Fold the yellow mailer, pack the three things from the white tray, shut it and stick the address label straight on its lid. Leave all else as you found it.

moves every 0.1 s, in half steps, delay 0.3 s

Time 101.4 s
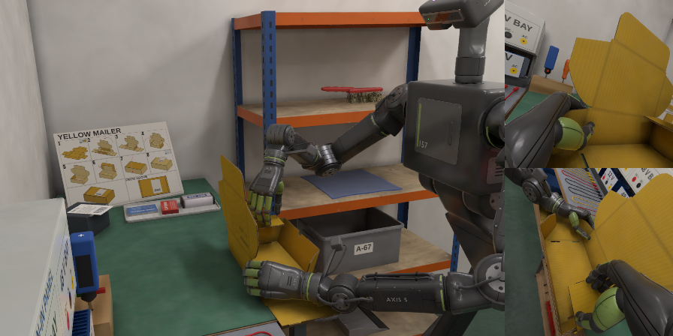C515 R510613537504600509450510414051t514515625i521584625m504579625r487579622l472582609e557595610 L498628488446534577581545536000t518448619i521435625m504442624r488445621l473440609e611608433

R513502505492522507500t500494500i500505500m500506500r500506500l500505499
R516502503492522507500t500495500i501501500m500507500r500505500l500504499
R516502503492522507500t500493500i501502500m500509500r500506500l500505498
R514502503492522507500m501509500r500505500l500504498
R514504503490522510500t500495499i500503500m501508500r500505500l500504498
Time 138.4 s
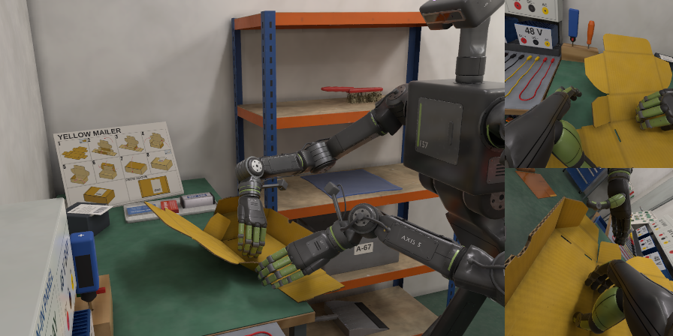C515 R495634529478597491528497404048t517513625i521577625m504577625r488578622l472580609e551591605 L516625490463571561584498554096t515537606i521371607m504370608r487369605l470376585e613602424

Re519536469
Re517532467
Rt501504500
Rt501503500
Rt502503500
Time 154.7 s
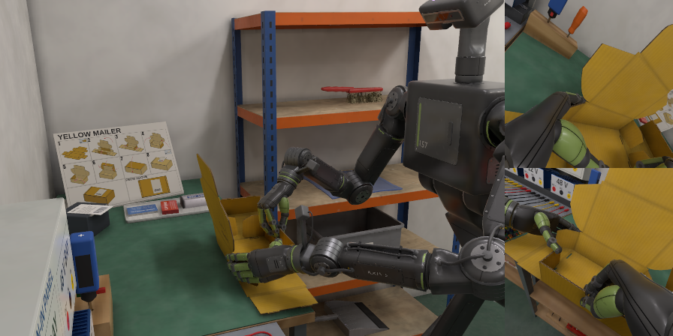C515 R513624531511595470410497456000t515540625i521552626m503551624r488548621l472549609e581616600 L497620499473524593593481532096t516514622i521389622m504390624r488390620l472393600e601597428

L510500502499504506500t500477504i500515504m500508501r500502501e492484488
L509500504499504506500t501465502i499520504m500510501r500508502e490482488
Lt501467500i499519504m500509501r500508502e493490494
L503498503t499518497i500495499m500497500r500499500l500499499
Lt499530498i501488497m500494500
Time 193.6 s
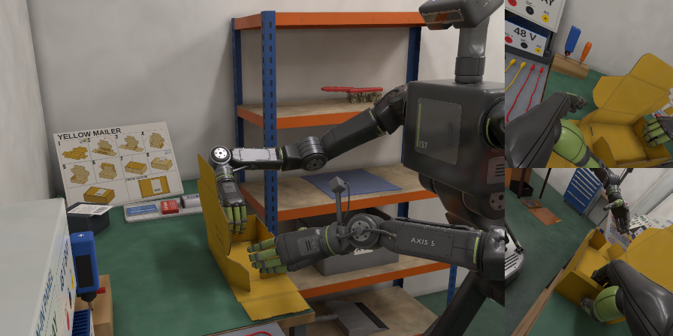C515 R485628550504599487532486406003t516540623i522558625m505559624r488559621l473560609e544585595 L511606478466547581591497540096t515515622i521391623m504391624r487391621l473398603e615581407

L521490552468498517500t500495501i500505501m500506501r500505500l500501500
L514496568466500513500m500506500r500505500l500503502
L506502585465502509500t500505498i500504499m500505500r500506500e443532555
Rt500522490m500493496l501497499e497496503 L499508598466502507500t500501499m500504500r500505500e427528570
L493512607466502505500t500497499i500503498m500505500r500506500l501507503e420524585
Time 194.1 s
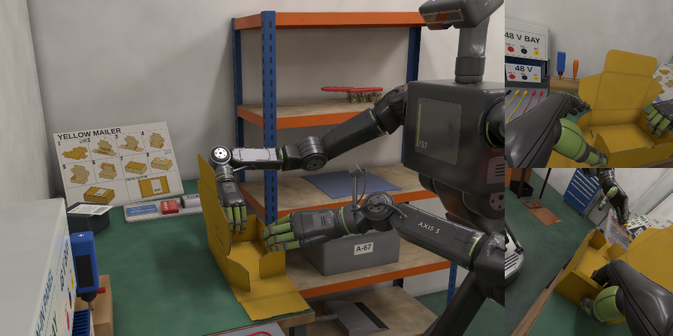C515 R485628550504599487532486406003t516540623i522558624m505558624r488559621l473560609e544585595 L517604488454562563589525539082t515497626i521403627m504398625r487398621l472399604e615591413

L490514610467502503500t500497500i500500499m500505500r500506500l500504502e422518596
L487514608469504501500t500496500i500502500m500510500r500506500l500508503e427510599
L483514595475504501500t500495500i500504500m500505500r500506500l500503501e441504592
L480514582482504500500t500491500i500509500m500505500r500506500l500503501e454498580
L476514573485504501500t500496500i500503500m500505500r500505500l500504501e461494573
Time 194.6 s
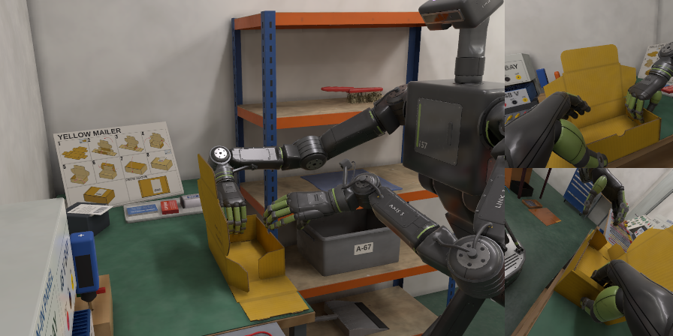C515 R485628550504599487532486406003t516540623i522558624m504558623r488559621l473559609e544584596 L516607514451577541587541526079t515500624i521408626m504406625r488407621l472406607e596599434

L473514568489504502500t500496500i500504500r500505500l500507501e467492568
L471514567492504500500t500497500i500504500m500505500r500504500e471490567
L471514567492504500500i500503500m500505500r500505500l500504500e466476564
L471512567492504500500t500496500i500504500m500505500l500503500e458458560
L474512562492502500500t500496500i500504500e459450557
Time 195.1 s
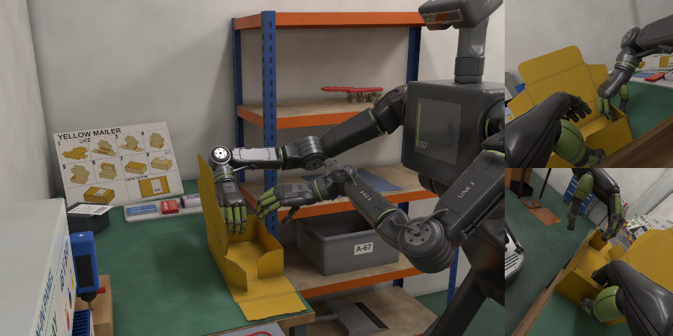C515 R485628550504599487532486406003t516540623i522558624m504558623r488559621l473559609e544584596 L509612537452583528588546515064t515493625i521414626m504415625r488416621l472413610e583598456

L486506536496502501500t500496500e476468536
L496500509t500498500i500501500m500499500e492488510
Lt500490499i500505499m500502499
Rt499521491i499487495m500492497r500499500l501498499 Lt500497500i500502500m500499500
Lt499500500i501500500
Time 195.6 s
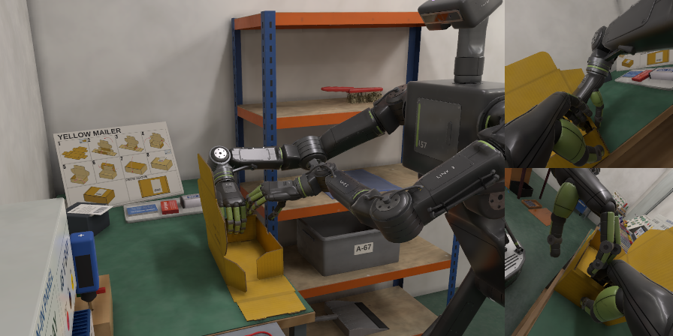C515 R485628550505599487532486406003t516540623i522558625m504558623r488559621l473559609e544584596 L502616553453585523588547509051t515487625i521421626m504422625r488420621l473419610e574589471

L502506490t500504500i500498500m500497501
L504516482i500499500m500497501
L503518484t500501500m500497501
L502512490
L501512494m499497500
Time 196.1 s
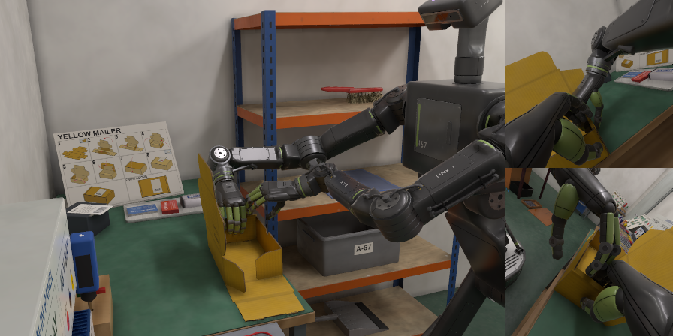C515 R485628550505599487532486406003t516540623i522558624m504558624r488559621l473559609e544584596 L502616553452585524588547509047t515484624i521422626m504423625r488420621l473419610e574589470

L499512496
L499512496
L499516496
hold
hold
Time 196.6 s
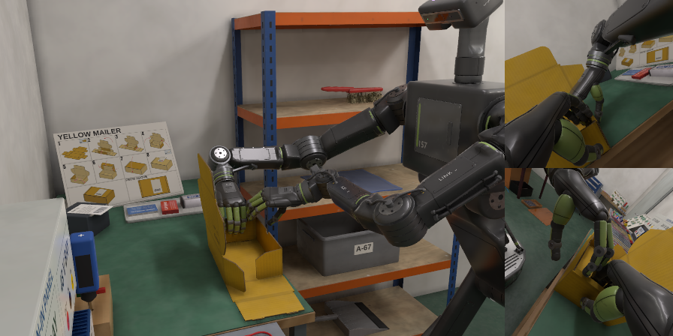C515 R485628550505599487532486406003t516539623i522558624m504558624r488559621l473558608e544584595 L502620551452584524587548509049t515485624i521421625m504422625r488420621l473419610e576591469

hold
Rt498516493i499491496m501494496l501500500 L497514493i500503500
Rt497512496i499493498m501495497r499500500
Rt497510496i499495498
Rt497508498i499496499m500496498r500501501
Rt497507497r501500500 Li500504500
Rt498506498
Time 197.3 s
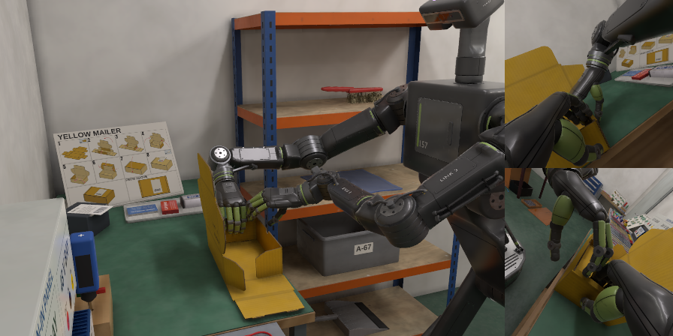C515 R485628550504599487532486406004t516539623i521558624m504558623r488559621l474559609e543584595 L502620551451584524587549509050t515485624i521420625m504421625r488420621l473419610e576592469

Rm500497499r500499500l500501500 Lm499499500
Rt498506498l499502501 Li499505500
Ri500497499
Lm499499501
Rt499509497i500495498m500497498r500499500l499499500 Li499506500
Rt500519493i500490496m501494497r500497499 L499506496
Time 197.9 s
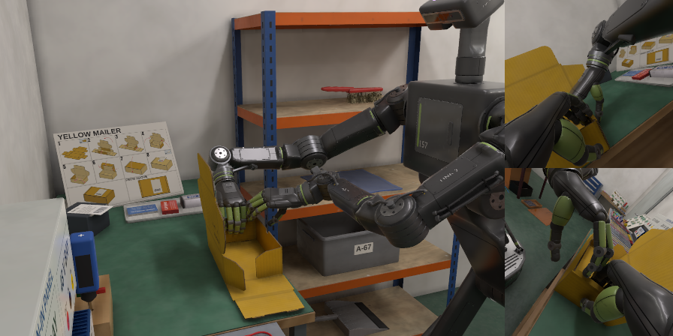C515 R485628550505599487532486406005t515538623i520558625m504558624r488559621l474560609e543584595 L502620551451583524587549509050t515485624i522420625m504421625r488420621l473419610e576592469

Rt502527488i500485494m501492496r500496499l500498499 L499498496
Rm501491496l501498499 L499498496
Rt501527487i499484493m500490495 Li500505500
Rr501496498l500499500
Lm500497500
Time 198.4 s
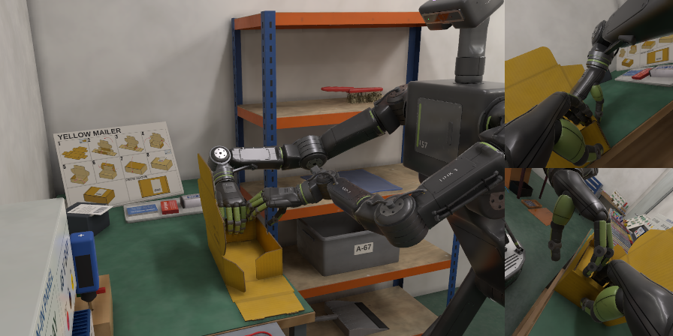C515 R485628550505599487532486406003t515539623i521558624m505558623r488558621l472559609e544584595 L502620551451584524587548509049t515485624i521421625m504422626r488420621l473419610e576591469

R502504498 L501508496
R502508498 L501512496
R502512498 L501518496i500503500m500496500
R502514498 L499522496
R502516498 Li500505499
L497520495
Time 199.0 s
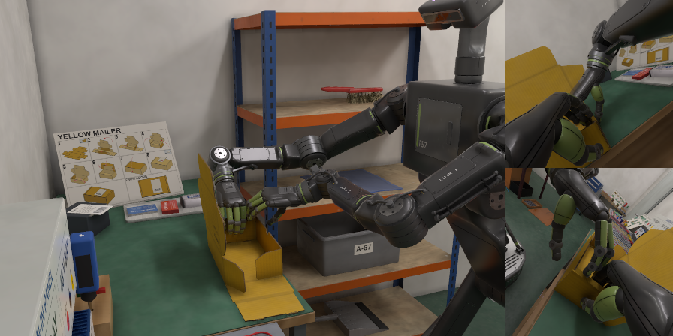C515 R485628550504599487532486406003t515540623i520558624m504558623r488558621l472559609e543584595 L502620551451584524587548509049t515485624i521421626m504422626r488420621l473419610e576592469

hold
L497518495i499507500
Li499508500
Lm499498500
R502514498t501524489i500486495m501491496r500497499l501499500 L497516495i499509500
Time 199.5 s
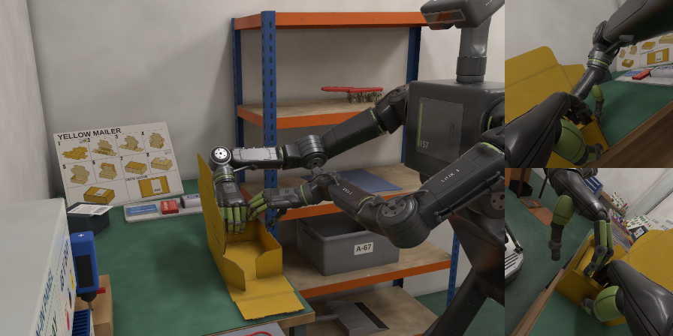C515 R485628550504599487532486406003t515540623i520558624m504558623r488558621l472559609e543584595 L502620551450583525587549509051t515485624i521419625m504421625r488420621l473419610e576592469

R502510498t500521491i500488496m501492497 L497510495
R502506498t500518493i500489496m500493497r500498499 L497502495
Rt499516494l500499500 L497502495i500509500
R504506499t499515494i500490496
Rt499514494m501494497 L501510494e496494499
R502508498i500491497 L501514494
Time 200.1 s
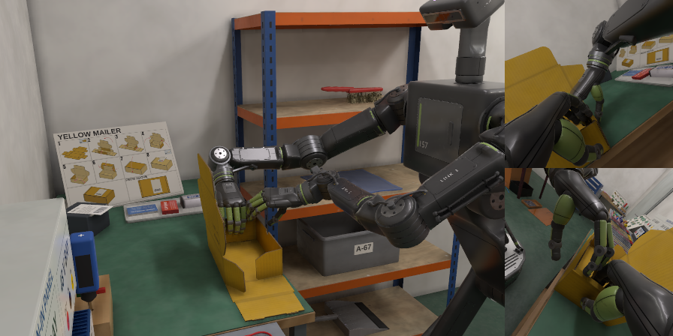C515 R485628550505599487532486406003t515539623i521558625m504558624r488558621l473559609e543584595 L502620551451584524587548509049t515485624i521421626m504422625r488420621l473419610e576592469

R502510498t499514495i499492498r500499500l500499500 L499518496i499507499
R504510501 L499522496
Rt499514495 Lm499496500
Rt499513495i500492497m500495498r500498499l500498499 Lm500496500
R502510498 Li499509499
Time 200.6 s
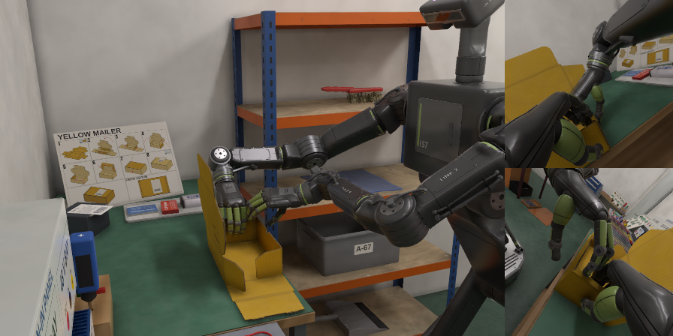C515 R485628550504599487532486406004t515538623i521558625m505557623r488558621l472558609e543584595 L502620551451583525587549509049t515485624i521421626m504422625r488420621l473419610e576591469

Lm500496501
Rt499512496i500495498l501499500
Rt499510497m500496498r500499500 L499522494
R502506500t499507498i500497499m500497499 L499524494
R502504498t500502500i500499500m500499500r500499500l500499500 Li499510499
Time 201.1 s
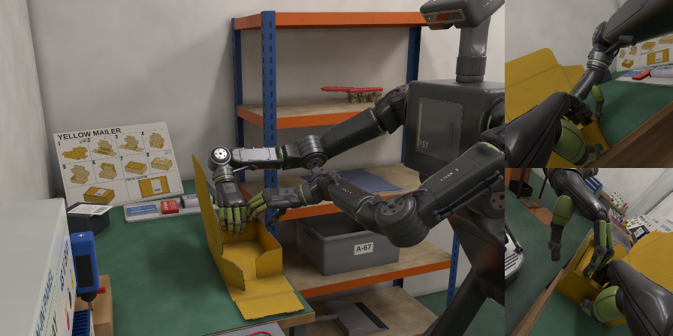C515 R485628550504599487532486406004t515538623i521558625m504558623r488558621l472558609e543584595 L502620551450583525587549509050t515485624i521420625m504422625r488420621l473419610e576591469

R502502498t500499500i500501500m500501500r500501500l499501500 Li499511499
Rt500498500i500502500m500502500r500503500l500502500
Rm500502500 Li499511499
Rl500502500
hold
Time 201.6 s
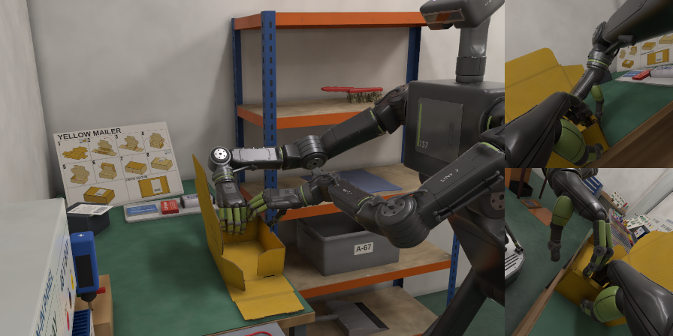C515 R485629550505599487532486406007t515536624i521559625m504558624r488558621l472558609e543584595 L502620551450583525586550509050t515485624i521420625m504421625r488420621l473419610e576592469

Rm500499500 Li499512499
R502498500
hold
R502504500 Li499513499
R502510500
R502514500
R502514500m500499499 Li499514499
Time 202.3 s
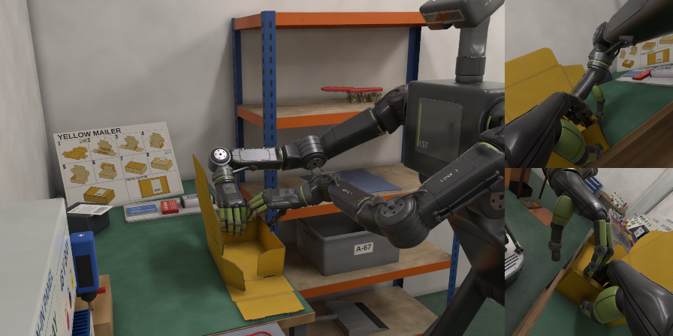C515 R485629550505599487532486406009t515535624i521560625m504560624r488561621l472561609e543584595 L502620551450583525586550509050t515485624i521420625m504421625r488420621l473419610e576592469

R502508500
Li499515499
Lm500495500
Rt501503500i500499500m500502502r500497500l501499500 Li498516499
Rt502514496i499493498m500500501 Lm500494500
